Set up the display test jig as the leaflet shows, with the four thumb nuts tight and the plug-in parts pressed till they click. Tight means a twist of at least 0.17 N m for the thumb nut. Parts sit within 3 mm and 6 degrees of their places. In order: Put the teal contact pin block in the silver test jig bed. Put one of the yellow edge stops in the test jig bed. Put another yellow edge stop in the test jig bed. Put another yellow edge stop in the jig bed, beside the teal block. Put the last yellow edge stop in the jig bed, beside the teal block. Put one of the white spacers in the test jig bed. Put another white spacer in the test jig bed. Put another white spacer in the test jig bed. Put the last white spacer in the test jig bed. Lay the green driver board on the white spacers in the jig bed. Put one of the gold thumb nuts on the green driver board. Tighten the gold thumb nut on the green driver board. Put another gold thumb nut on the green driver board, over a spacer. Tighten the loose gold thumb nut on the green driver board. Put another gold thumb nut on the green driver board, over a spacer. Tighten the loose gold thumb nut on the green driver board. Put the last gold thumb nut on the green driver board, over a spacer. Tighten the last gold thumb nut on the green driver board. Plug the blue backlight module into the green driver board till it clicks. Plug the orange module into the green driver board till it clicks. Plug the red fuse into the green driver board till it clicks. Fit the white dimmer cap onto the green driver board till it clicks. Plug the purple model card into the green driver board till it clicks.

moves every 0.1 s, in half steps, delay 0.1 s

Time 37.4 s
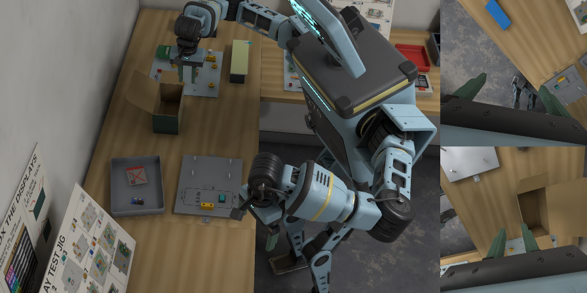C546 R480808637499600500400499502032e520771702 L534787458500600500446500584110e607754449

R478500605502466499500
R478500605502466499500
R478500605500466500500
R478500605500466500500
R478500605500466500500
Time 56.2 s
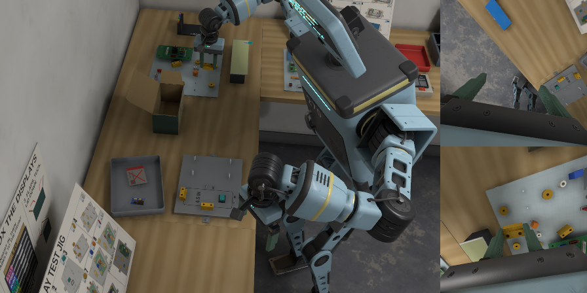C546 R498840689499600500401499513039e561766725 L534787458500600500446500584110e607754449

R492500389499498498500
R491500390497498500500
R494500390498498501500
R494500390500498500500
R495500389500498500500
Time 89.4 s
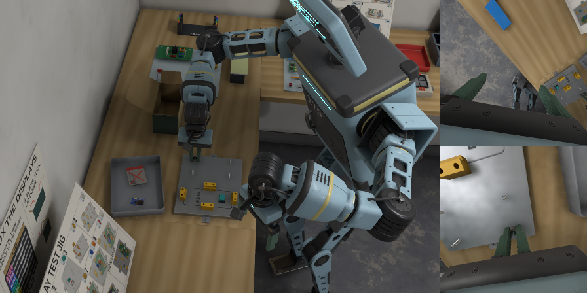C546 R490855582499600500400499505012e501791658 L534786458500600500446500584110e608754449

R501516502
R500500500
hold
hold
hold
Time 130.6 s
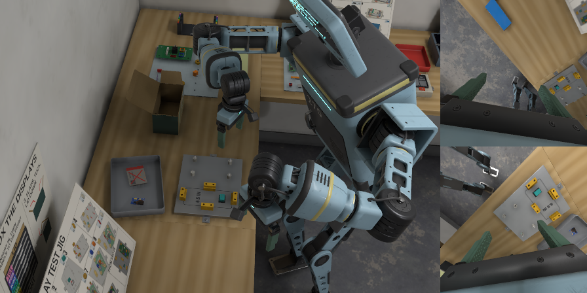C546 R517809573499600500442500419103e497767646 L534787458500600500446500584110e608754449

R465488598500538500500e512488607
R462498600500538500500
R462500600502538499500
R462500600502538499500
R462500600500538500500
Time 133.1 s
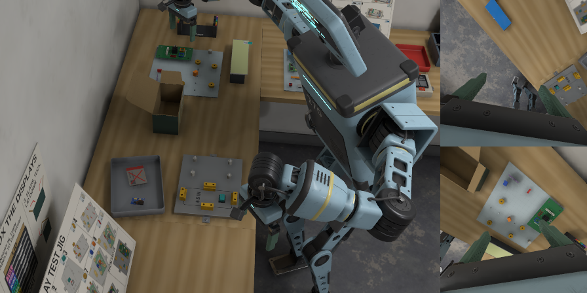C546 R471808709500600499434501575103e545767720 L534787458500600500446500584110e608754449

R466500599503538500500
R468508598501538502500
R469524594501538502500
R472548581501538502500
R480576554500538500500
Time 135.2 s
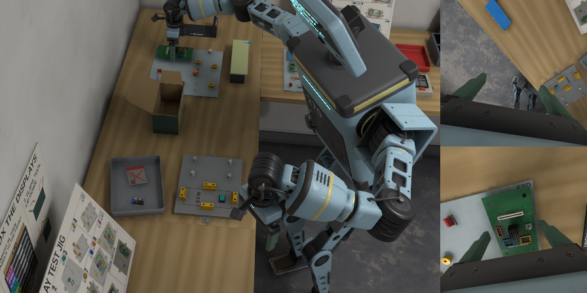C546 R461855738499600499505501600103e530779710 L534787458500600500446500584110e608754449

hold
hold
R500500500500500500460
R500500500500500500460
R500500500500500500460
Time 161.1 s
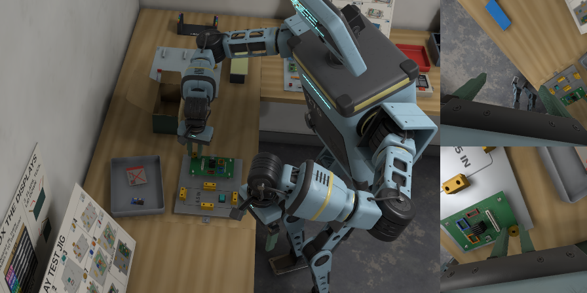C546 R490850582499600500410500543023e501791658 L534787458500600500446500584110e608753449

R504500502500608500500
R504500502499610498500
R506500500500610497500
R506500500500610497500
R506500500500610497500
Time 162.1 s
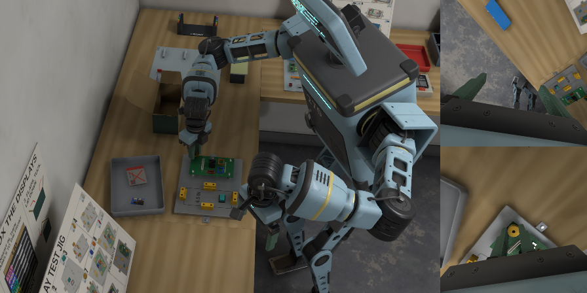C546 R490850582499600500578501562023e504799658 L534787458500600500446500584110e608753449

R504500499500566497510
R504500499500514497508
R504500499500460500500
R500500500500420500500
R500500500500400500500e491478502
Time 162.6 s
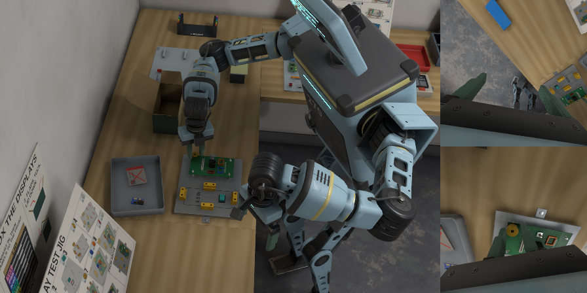C546 R491850582500600500587501550031e504799658 L534787458500600500446500584110e608753449

R500500500500392500500
R500498500500390500500
R500498500500392500500
R500500500499392498500
R498500501499390498500
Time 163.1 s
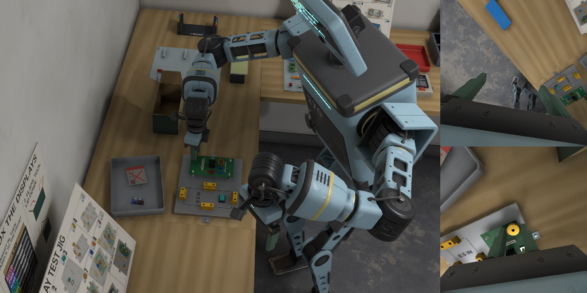C546 R491850582500600500506500600031e502794658 L534786458500600500446500584110e608754449

R498500501500390500500
R500500500498390501500
R500500500500390500500
R500500500500392500500e494482500
R500500497500392500500
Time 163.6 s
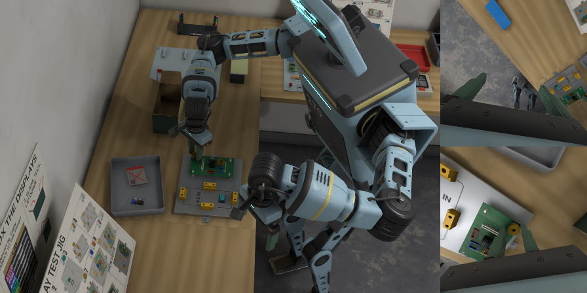C546 R490850582500600500418500557031e501791658 L534787458500600500446500584110e608754449

R500500500500390500500
R500500500499390498500
R500498500499390498500
R500500500500392500500
R500500500500392500500
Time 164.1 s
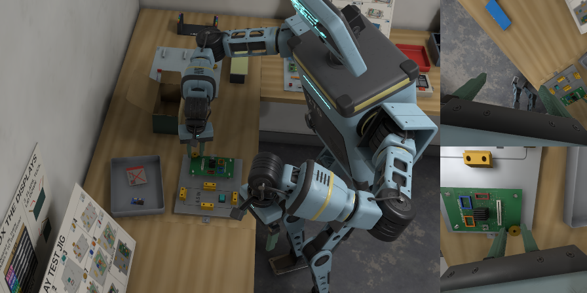C546 R490850582500600500408500460031e500788658 L534786458500600500446500584110e608754449

R500500500500390500500
R500500500500390500500e497484500
R500500500499390498500
R500500500499392498500
R498500501500392500500
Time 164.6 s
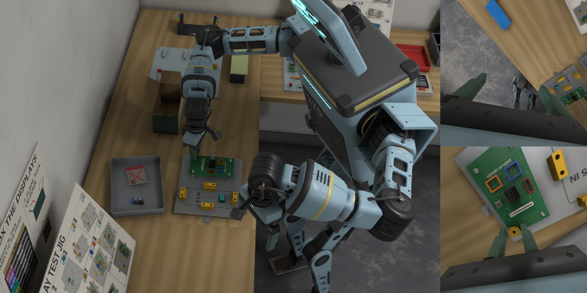C546 R490850582500600500485500401031e500785658 L534786458500600500446500584110e608754449

R500500500500390500500
R500500500500390500500
R500500500500390500500
R500498500500394500500e497484500
R500500500500408500500
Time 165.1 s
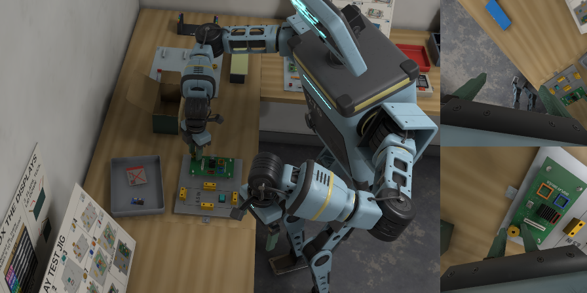C546 R490850582500600500576500435031e499782657 L534787458500600500446500584110e608754449

R500500500500430500500
R500500500500460500500
hold
hold
hold
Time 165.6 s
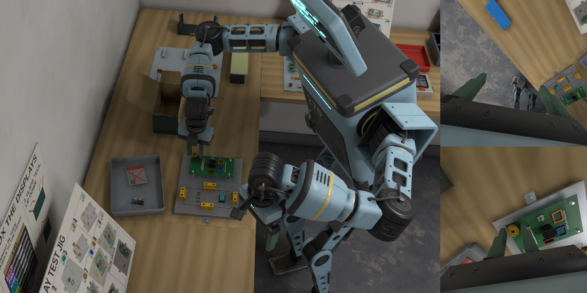C546 R490850582500600500596500473031e499781657 L534787458500600500446500584110e608754449

R500500500500528500470
R500500500500558500500
R500500500500582500500
R503502500500600500500
R503502500500608500500
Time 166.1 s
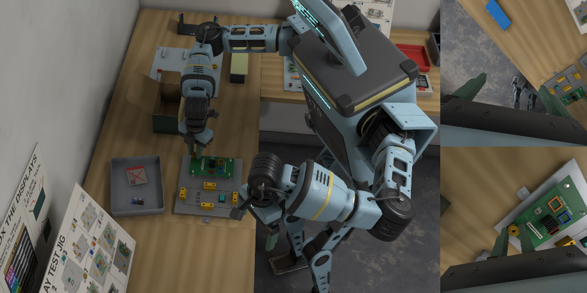C546 R490850582500600500574500433023e499783658 L534787458500600500446500584110e608754449

R503502500500610500500e501504502
R503502500500610500500
R503502500500610500500
R503502500499610498500
R503502500499610498500
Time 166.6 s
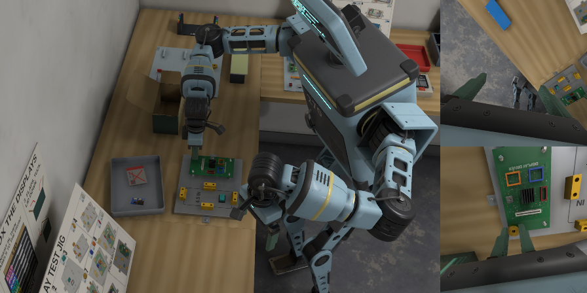C546 R490850582499600500482500402023e500785658 L534787458500600500446500584110e608753449

R503502500500610500500
R503502500500610500500e501508502
R503502500500610500500
R504500502500608500500
R504500502499608498500
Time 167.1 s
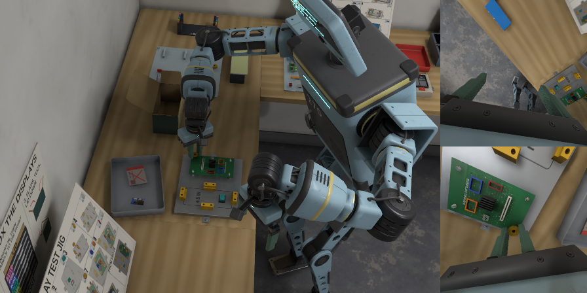C546 R490850582499600500407499464023e500788658 L534787458500600500446500584110e608754449

R504500502499610498500
R504502502502610499500
R504502502502610499500e502508499
R504500502502610499500
R504500502502610499500
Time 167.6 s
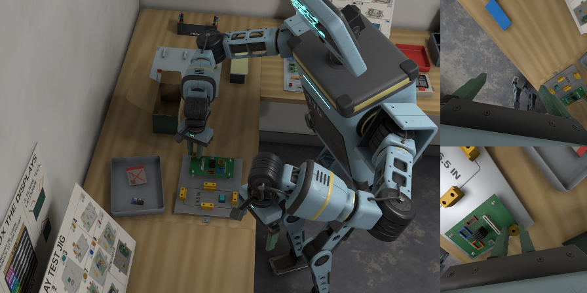C546 R490850582499600500420500560023e501791658 L534787458500600500446500584110e608754449

R504500502500610497500
R506500500500610497500
R506500500502610499500
R506500500500608500500e504510499
R506500500500608500500
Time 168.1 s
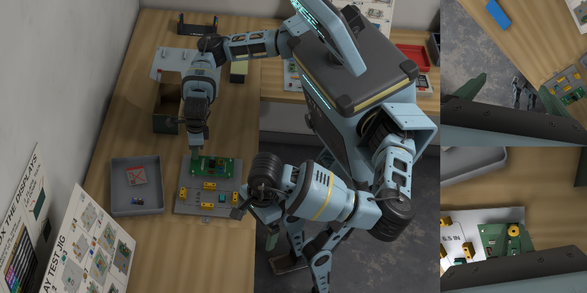C546 R490850582499600500508500600023e502795658 L534787458500600500446500584110e608754449

R506500500500610497500
R506500500500610497500
R504500499500606497500
R504500499500592497500
R504500499499566498510
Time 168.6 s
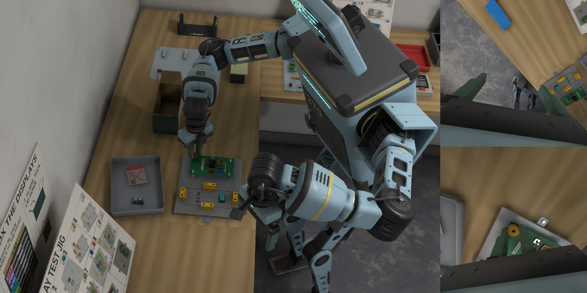C546 R490850582499600500588501548023e504799658 L534787458500600500446500584110e608753449

R504500499500514500508
R501500502502460499500e496488501
R500500500502420499500
R500500500499400498500
R500500500499392498500
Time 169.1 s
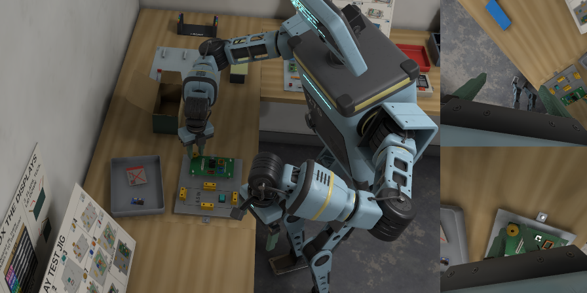C546 R490850582500600500576500565031e503797658 L534786458500600500446500584110e608753449

R500500500500390500500
R500500500498392501500
R500500500498392501500
R500500500500390500500
R500500500500390500500e493480498
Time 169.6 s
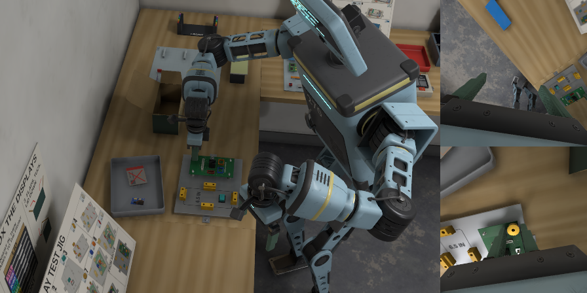C546 R490850582500600500485500599031e502794658 L534787458500600500446500584110e608753449

R500500500500392500500
R498500501500390500500
R500500500499390498500
R500500500500392500500
R500500500500392500500
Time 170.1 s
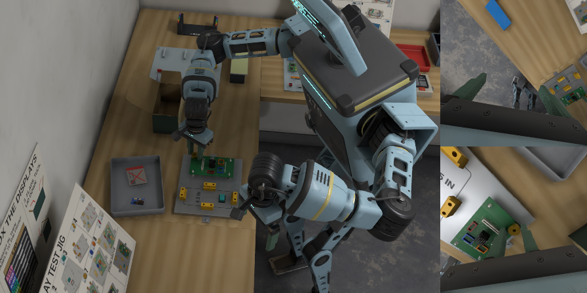C546 R490850582500600500408500539031e501790658 L534787458500600500446500584110e608753449

R500500500500390500500
R500498500499390498500
R500498500500390500500
R500500500500390500500e496482498
R500500500500390500500
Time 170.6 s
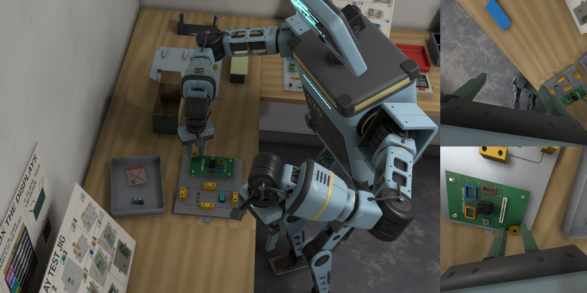C546 R490850582500600500418500443031e500787658 L534787458500600500446500584110e608753449

R500500500499392498500
R500502500499392498500
R499500498500390500500
R500500500500390500500
R500500500500390500500
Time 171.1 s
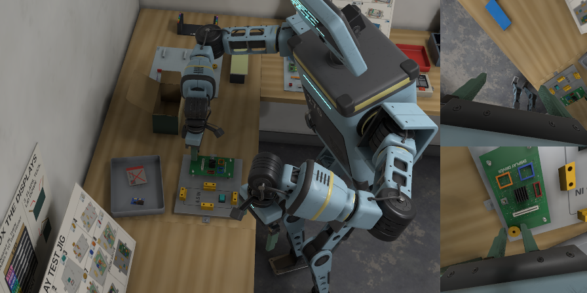C546 R490850582500600500495500400031e500785658 L534787458500600500446500584110e608753449

R498500501500392500500
R500498500500392500500
R500500500500394500500e496486498
R500500500500408500500
R500500500500428500500
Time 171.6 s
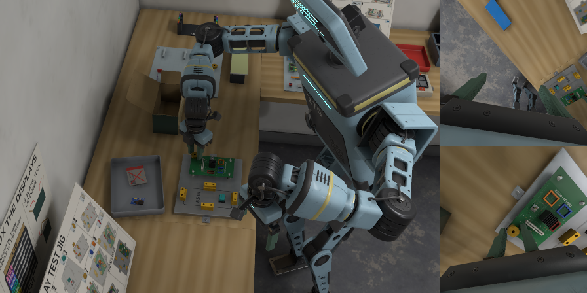C546 R490850582500600500586500449031e499782657 L534787458500600500446500584110e608754449

R500498500500460500500
hold
R500500500500498500500
hold
hold
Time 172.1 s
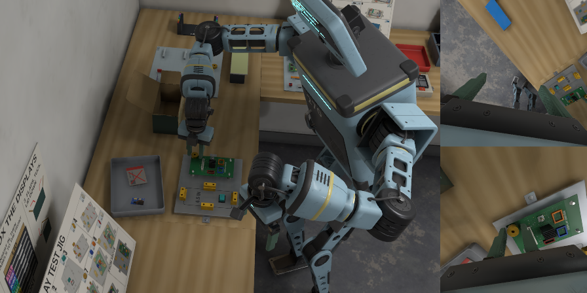C546 R490850582500600500596500473031e499781657 L534787458500600500446500584110e608754449

R500500500500528500470
R500500500500558500500
R504502499499582498500
R503502500500600500500
R503502500500608500500e502504499
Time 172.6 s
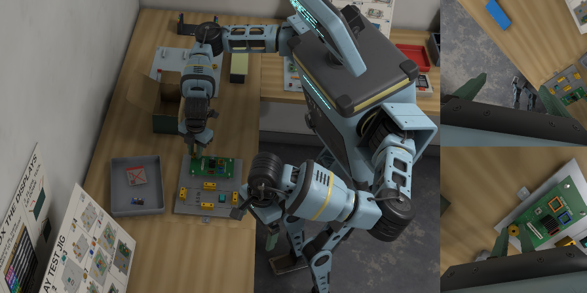C546 R490850582500600500574500433023e499783658 L534787458500600500446500584110e608754449

R503502500500610500500
R503502500499610498500
R503502500499610498500
R503502500500610500500
R503502500502610499500
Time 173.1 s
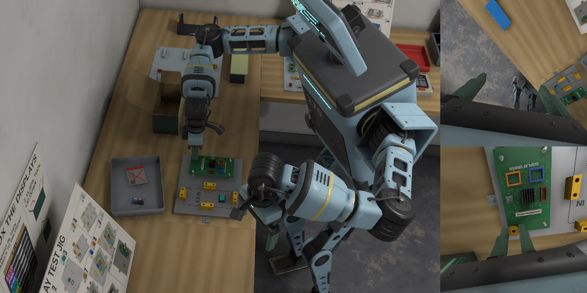C546 R490850582499600500482500402023e500785658 L534787458500600500446500584110e608754449

R503502500500610500500
R503502500500610500500e501506502
R503502500499610498500
R504502502499610498500
R504502502500610500500
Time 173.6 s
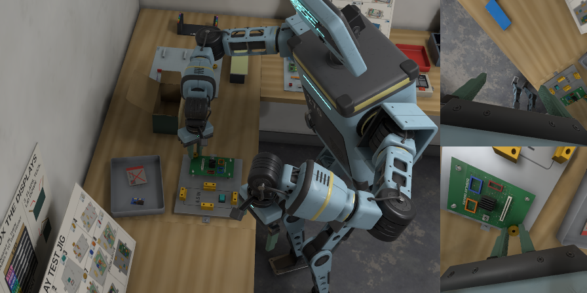C546 R490850582499600500407499464023e500788658 L534787458500600500446500584110e608754449

R504502502502608499500
R504502502502610499500
R504502502500610497500e503508500
R504502502500610497500
R504502502502610499500
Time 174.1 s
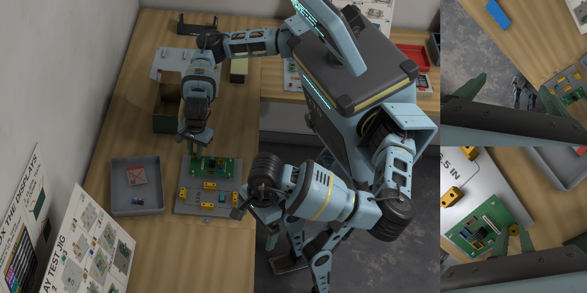C546 R490850582499600500420500560023e501791658 L534786458500600500446500584110e608753449

R504500502502608499500
R506502500500610497500
R506500500500610497500
R506500500500610500500
R506500500500610500500e503512500
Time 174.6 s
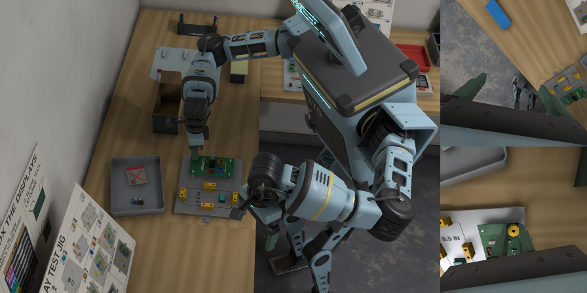C546 R490850582499600500508500600023e502795658 L534787458500600500446500584110e608753449

R506500500500608497500
R506500500500608497500
R504500499499606498500
R504500499499592498500
R504500499499566498510
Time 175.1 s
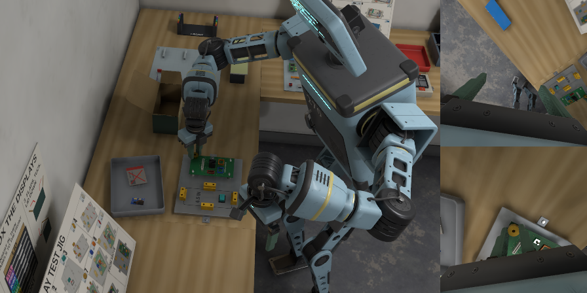C546 R490850582499600500588501548023e504799658 L534787458500600500446500584110e608754449

R504500499499514498508
R503500500500460500500e496488501
R500500500500420500500
R499500498500400500500
R500500500500392500500
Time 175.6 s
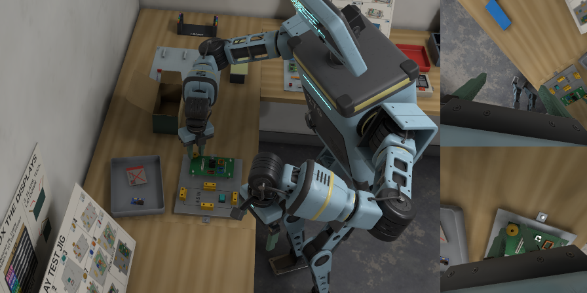C546 R490850582500600500576500566031e503797658 L534786458500600500446500584110e608754449

R500500500500390500500
R500500500500390500500
R498500501500390500500
R498500501500390500500
R500500500500390500500e496480501
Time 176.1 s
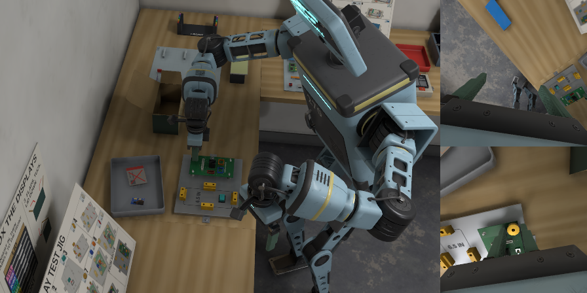C546 R490850582500600500484500599031e502794658 L534787458500600500446500584110e608754449

R500500500499390498500
R500498500499390498500
R501502502500390500500
R500500500498390501500
R500500500500392500500
